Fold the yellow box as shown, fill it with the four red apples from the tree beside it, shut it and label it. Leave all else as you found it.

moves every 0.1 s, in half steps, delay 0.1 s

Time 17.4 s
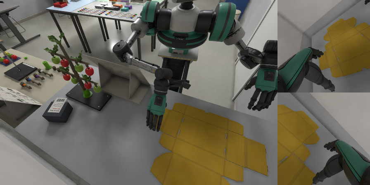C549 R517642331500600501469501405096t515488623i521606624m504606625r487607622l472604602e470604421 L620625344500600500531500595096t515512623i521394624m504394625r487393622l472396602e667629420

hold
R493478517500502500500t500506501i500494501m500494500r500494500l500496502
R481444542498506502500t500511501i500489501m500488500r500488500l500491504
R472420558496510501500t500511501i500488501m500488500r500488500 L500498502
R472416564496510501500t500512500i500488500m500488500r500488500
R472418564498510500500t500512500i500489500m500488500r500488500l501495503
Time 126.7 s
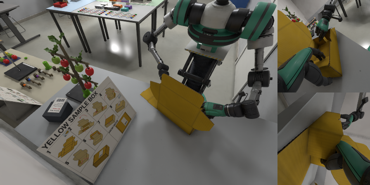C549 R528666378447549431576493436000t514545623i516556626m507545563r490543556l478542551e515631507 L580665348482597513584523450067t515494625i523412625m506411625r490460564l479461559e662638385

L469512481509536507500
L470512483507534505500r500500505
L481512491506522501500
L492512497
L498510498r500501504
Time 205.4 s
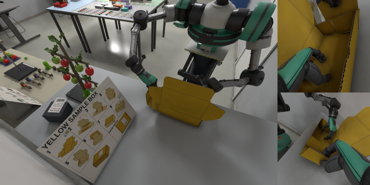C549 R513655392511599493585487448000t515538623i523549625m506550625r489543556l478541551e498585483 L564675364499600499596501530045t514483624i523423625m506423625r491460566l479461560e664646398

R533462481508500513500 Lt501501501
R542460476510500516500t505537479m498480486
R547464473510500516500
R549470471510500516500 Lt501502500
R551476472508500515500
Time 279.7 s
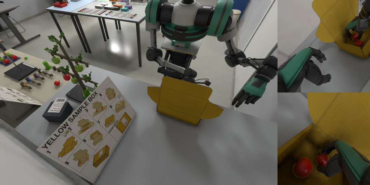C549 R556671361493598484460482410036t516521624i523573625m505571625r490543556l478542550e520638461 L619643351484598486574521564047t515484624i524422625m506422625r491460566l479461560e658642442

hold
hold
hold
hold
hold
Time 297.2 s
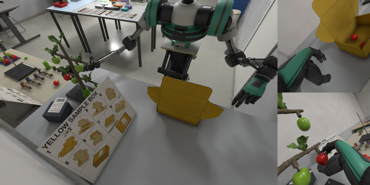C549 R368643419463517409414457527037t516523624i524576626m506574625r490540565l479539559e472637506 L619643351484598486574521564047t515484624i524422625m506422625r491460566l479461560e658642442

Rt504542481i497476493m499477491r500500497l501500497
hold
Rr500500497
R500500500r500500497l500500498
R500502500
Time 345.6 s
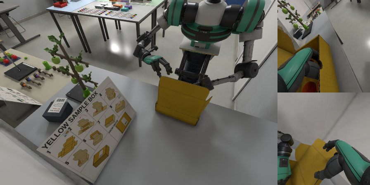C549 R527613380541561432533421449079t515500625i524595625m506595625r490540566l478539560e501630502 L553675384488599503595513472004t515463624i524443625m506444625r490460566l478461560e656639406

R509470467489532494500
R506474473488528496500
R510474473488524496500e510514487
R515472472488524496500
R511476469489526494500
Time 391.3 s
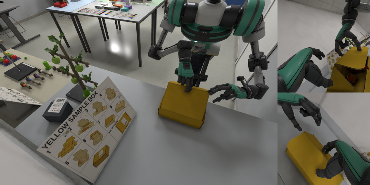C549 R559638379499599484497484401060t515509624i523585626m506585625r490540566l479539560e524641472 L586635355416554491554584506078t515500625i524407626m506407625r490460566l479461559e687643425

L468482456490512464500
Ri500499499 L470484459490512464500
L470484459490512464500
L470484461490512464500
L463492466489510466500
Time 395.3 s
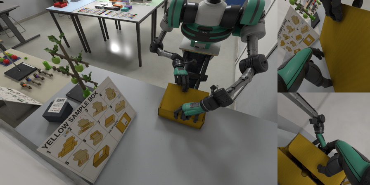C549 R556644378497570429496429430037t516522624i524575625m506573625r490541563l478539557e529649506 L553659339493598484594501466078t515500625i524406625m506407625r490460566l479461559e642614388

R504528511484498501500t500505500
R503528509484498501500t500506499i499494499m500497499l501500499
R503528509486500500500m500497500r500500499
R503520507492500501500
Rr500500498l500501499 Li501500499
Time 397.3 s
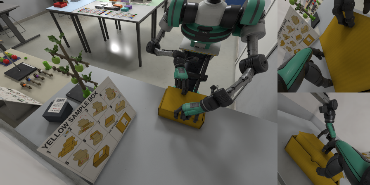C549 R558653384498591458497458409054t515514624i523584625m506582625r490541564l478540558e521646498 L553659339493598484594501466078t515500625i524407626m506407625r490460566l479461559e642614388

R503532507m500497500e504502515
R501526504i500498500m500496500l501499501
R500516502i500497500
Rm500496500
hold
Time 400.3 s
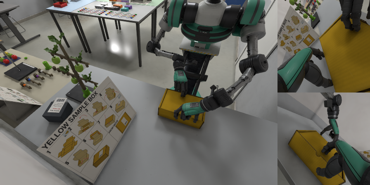C549 R558659385498591458497458409052t515513624i523580625m506580625r490541566l479539559e522646501 L553659339493598484594501466078t515500625i524407626m506407625r490460566l479461559e642614388

hold
hold
hold
hold
hold
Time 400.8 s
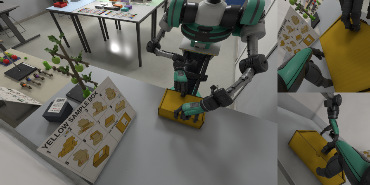C549 R558659385498591458497458409052t515513624i523580625m506580625r490541566l479539559e522646501 L553659339493598484594501466078t515500625i524407626m506407625r490460566l479461559e642614388

hold
hold
hold
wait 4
R502482502t500501500i500499500m500499500 L497490493i500499500m500501500
R497464506t500505500i500495500m500495500 L498474488t500494500i500505500m500506500
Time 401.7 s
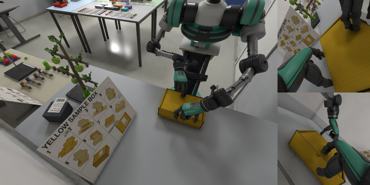C549 R558658385498591458497458409052t515513624i523580625m506580625r490541566l479539559e522646501 L553659339493599484594501466078t515500625i524407626m506407625r490460566l479461559e642614387

R466446511 L504442486t500489500i500510500m500512500e502470486
R431440515t500505500i500495500m500495500 L514416490t500489500m500512500e515464482
R409448522494500499500t500504500i500495500m500495500 L525408498502498502500t500489500i500509500m500512500
R401468527486500496500t500504500 L540422506505494505500t500490500i500510500m501512500
R396484530483500495500t500499500i500499500m500499500 L566450521511486510500t500490500i500511500m501512500
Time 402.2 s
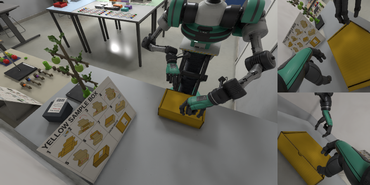C549 R543646389499589455497455411038t515520624i523573625m506573625r490541566l479539559e512640505 L556641337492599485594502467051t515487625i524418626m506422626r490460566l479461559e644608384

R396490530480500497500t500508499i500496499m500496499r500500499 L585476536516482515500t500491500i500513500m500513500
R396492530478500499500t500501500i500499500m500499500r499500500 L596488544520480517500t500490500i500514500m500513500
R394492530478500497500t500506499i500497499m500497499 L598490544520478517500t500490500i500514500m500508500
R392494531478500497500t500498500i500501500m500501500r500500501 L596490544520478517500t500489499i500508499m500506499
R394494532478500497500 L588490542520482515500t500496499m500502499e610504546
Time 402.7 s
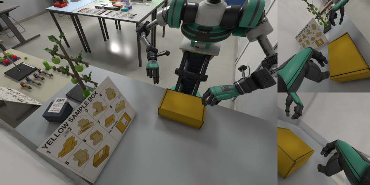C549 R515642397502579439495439421030t515524624i523570625m506570625r490540566l479539559e501621527 L579635346480598496597519486018t515472625i524439626m507440626r490460566l479461559e672615389

R400494543480500497500m500501501 L554494527513488510500t501490497i499507498m499508498r500500499l500500499
R404496554482500497500 L519500509t500500501i500502500m500502500r500499500l500500501
R409498564484500497500 Lt500498501l500500501
R412498571486502498500 Lt500500501i500499501r500500501
R415496574486502498500 Lt501493498i499503499m500502499r500501500
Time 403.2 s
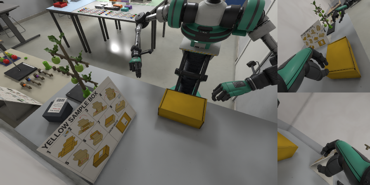C549 R490640410504567426494426433034t515522624i523571625m506571625r490540566l479539559e501607541 L588634351474597501596526495008t515466624i524443625m506444625r490459566l479461560e688616395

R417496576486500498500 Lt502480493i498510497m499509496r500500497l500500497
R417496576486500498500 Lt500497500i500502500m500501500r500500499l500500499
R415498576484500497500e519506519 Lt500494498i500503499m500502499r500499498l500500498
R415500576484500497500e518518513 Lt499507503i501496501m501495502r500500502l500500502
R417498576486500496500
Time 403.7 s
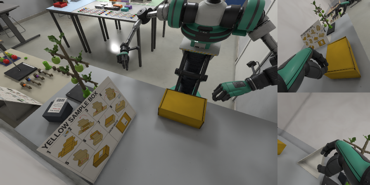C549 R468637429506555417493417445034t515522624i523571625m506571625r490540566l479539559e504601548 L589634351474597501596526495000t516457622i523447624m506447624r490460564l478461558e688616395

R417498574486500496500
R422498569486500498500
R451500543490502498500
hold
R500502502
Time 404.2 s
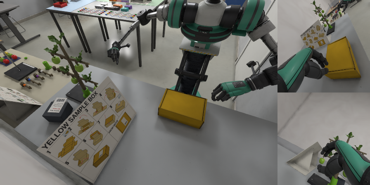C549 R450636445507545411491411454034t515522624i523571625m506571625r490540566l479539559e504603547 L588634351474597501596526495005t515463625i524443625m507444625r490460566l478461560e688616395

L502498500
R500502502
hold
hold
L500500500 B501496501
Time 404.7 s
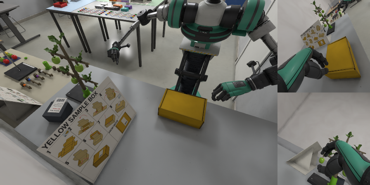C549 R450636445506545411491412454034t515522624i523571625m506571625r490540566l479539559e504603547 L589634351474597501596526495005t515463625i524443625m507444625r490460566l478461560e688616395

B503488502
B505479503
B507470505
B508462507
B510455508
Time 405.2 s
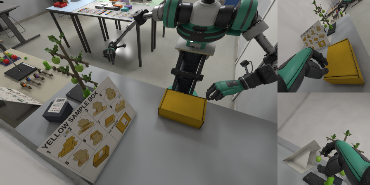C549 R438636445508545411492412454034t515522624i523571625m506571625r490540566l479539559e491603549 L578634354474597501596526496005t515463625i524443625m507444625r490460566l478461560e676616399

B512450508
B513444509
B514439510
B515436511
B516434512
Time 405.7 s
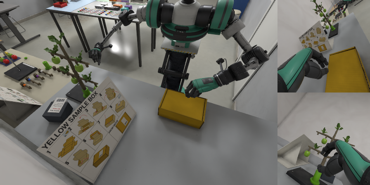C549 R413636446510545411493412454034t515522624i523571625m506571625r490540566l479539559e465603551 L555634359474597500597526499005t515463625i524443625m507444625r490460566l478461560e655616406

B516433512
B516433511
B515435511
B514437511
B513441510
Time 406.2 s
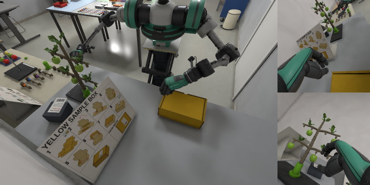C549 R378636445514545412495412454034t515522624i523571625m506571625r490540566l479539559e427603552 L525634364474597499597526503005t515463625i524443625m507444625r490460566l478461560e623616416

B513446509
B511452508
B509459507
B508467506
B506475504
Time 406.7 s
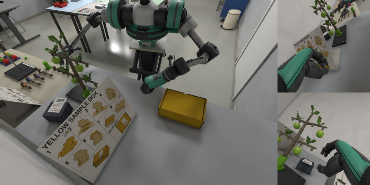C549 R352637444517545413496412453034t515522624i523571625m506571625r490540566l479539559e393603552 L501634368475597498596525506005t515463625i524443625m507444625r490460566l478461560e594616423

B504483503
hold
hold
hold
hold
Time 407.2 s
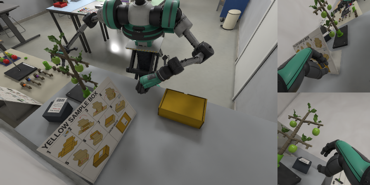C549 R349636443518545413497412453034t515522624i523571625m506571625r490540566l479539559e389603552 L498634368474597498596526507005t515463625i524443625m507444625r490460566l478461560e590616424

hold
hold
hold
hold
R507530479
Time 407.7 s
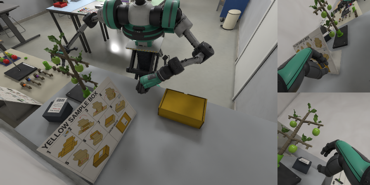C549 R348636443518545413497412453034t515522624i523571625m506571625r490540566l479539559e389603552 L497634368474597498596526507005t515463625i524443625m507444625r490460566l478461560e590616424

R513564457
R514578448
R515576446
R518560436
R520542426
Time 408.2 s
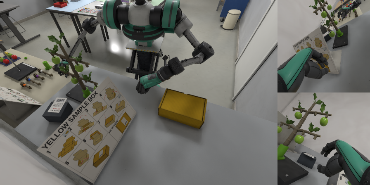C549 R351653431518545413497411454034t515522624i523571625m506571625r490540566l479539559e386611541 L497634368474597498596526507005t515463625i524443625m507444625r490460566l478461560e590616424

R521528418
R519516416
R517508418
R517502422
R516500426
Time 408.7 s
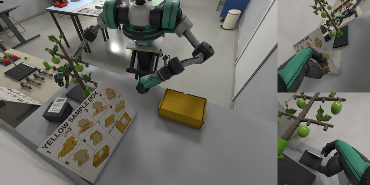C549 R357658407518545413497411454034t515522624i523571625m506571625r490540566l479539559e388624523 L498634368474597498596526507005t515463625i524443625m507444625r490460566l478461560e590616424

R515498431
R511498457502500500500
R504500485
hold
hold
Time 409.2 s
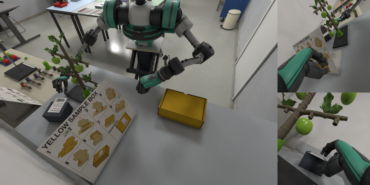C549 R359658398518546413497412453034t515522624i523571625m506571625r490540566l479539559e388626515 L498634368474597498596526507005t515463625i524443625m507444625r490460566l478461560e590616424

hold
hold
R498498502
hold
hold
hold
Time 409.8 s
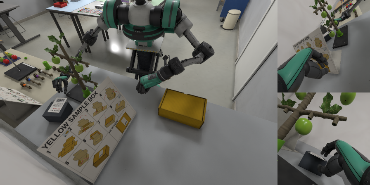C549 R358658398518546413497412453034t515522624i523571625m506571625r490540566l479539559e388626515 L498634368474597498596526507005t515463625i524443625m507444625r490460566l478461560e590616424

R507502471t500504501i500496501m500495500
R513506443
R514506437t500504500i500496500
R512502447t500504499i500497499m500497499
R511500455t500502500i500499500m500499500
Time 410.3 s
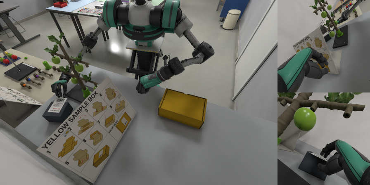C549 R361659387518546413497412453025t515526624i523567626m506566625r490540566l479539559e390628507 L498634368474597498596526507005t515463625i524443625m507444625r490460566l478461560e590616424

R508498463
R503500478m500501500
R501500492
hold
hold
Rt500504500i500496500m500498501
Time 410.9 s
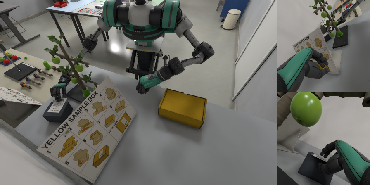C549 R362659381518546413497412453023t515528625i523566626m506566625r490540566l479539559e392629499 L498634368474597498596526507005t515463625i524443625m507444625r490460566l478461560e590616424

Rt500506500i500494500m500495501
Ri500494500m500495500
Rt500505500i500493500m500494500
Rt499505500i500493500m500494500
Rt499505500i500493500m500494500
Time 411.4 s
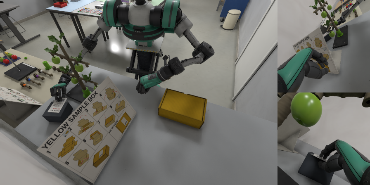C549 R362659381518546413496412453010t516534625i524558626m506560626r490540566l479539559e392629499 L498634368474597498596526507005t515463625i524443625m507444625r490460566l478461560e590616424

Rt500505499i500493499m500499499
Rt500506500i500499499
Rt500501500i500496499m500497499
Rt502516494i497489496m499489496r500500498l500500499
Rt504530484i495479491m499482491r500500497l500500497
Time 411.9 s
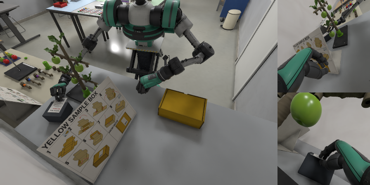C549 R362659381518546413496412453003t515539625i525556627m507558626r490540566l479539559e392629499 L498634368474597498596526507005t515463625i524443625m507444625r490460566l478461560e590616424

Rt506539475i493475487m498477486l501500497
Rt505535477i494475486m497479487r500500497
R500506502t506534478i495475487r500500497l501501498
R500500512l500500498
R500494526t506534479r500500497l500500498
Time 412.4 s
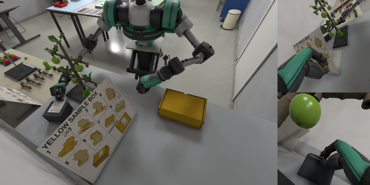C549 R362658381518545413496412454000t515544622i524553626m506555625r490540561l479540555e391629500 L498634368474597498596526507005t515463625i524443625m507444625r490460566l478461560e590616424

R497490542498500502500r500500497l500500498
R496488548492500501500
R496488548490500500500r500501497l500501498
R497488542492500501500t506531481m498479487
R498492526
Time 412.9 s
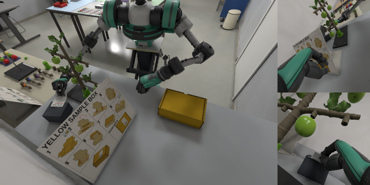C549 R361655392517541410497409458000t515546622i524553626m506555625r491541558l479540552e390629510 L497634368474597498596526507005t515463625i524443625m507444625r490460566l478461560e590616424

Rt505528484i494477488m498480488r499501499l500501499
R500498502498500500500t504521490i495481491m498484491r499501499
Rt503520490l500501499
Ri495482492r500501499
R499498506i494484492
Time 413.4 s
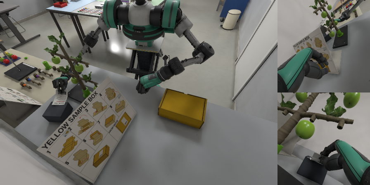C549 R361655394517540410497409459000t515545622i525552626m509555625r490542556l478542551e390629513 L498634368474597498596526507005t515463625i524443625m507444625r490460566l478461560e590616424

R487492532494498501500
R472486564486498502500
R464482583482500501500t504524488m496483489r500501500
R465480590484500499500t505528485i493484492m495481488
R467476594484500499500t506531482i492482491m496479486
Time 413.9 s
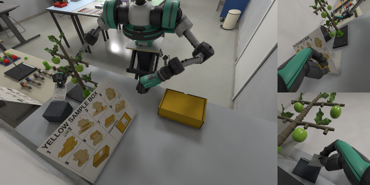C549 R355651410517530406498405469000t513544622i526551625m506555625r490543556l478542551e390627522 L497634368474597498596526507005t515463625i524443625m507444625r490460566l478461560e590616424

R470474599484500499500t508533481i492480490m498478486
R480472600486500500500i493480489
R492470600488502500500
R508470601492504501500
R524468601494506501500
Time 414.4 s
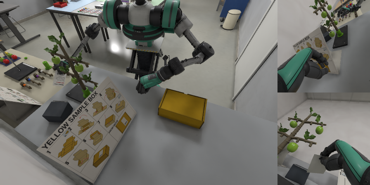C549 R351644434515520403498402479000t513545622i524551625m507555625r490543556l478542551e390622536 L497634368474597498596526507005t515463625i524443625m507444625r490460566l478461560e590616424

R541468596494508501500e545472598
R553468589494510499500t509532481i494479489m497477485
R566470581496514499500
R572474570498514500500
R550482542498508500500e563494551
